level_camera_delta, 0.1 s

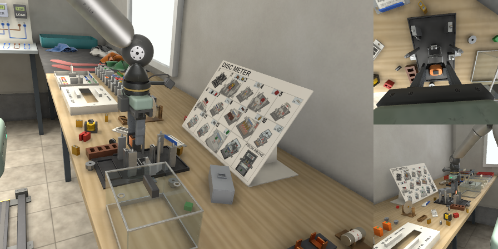R -107 316 658, 1 100 0, 49 0 -87, 49. Base. Camera 414, 4 38 92, 99 -10 0

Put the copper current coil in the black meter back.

R500523500500500500491 B500500500
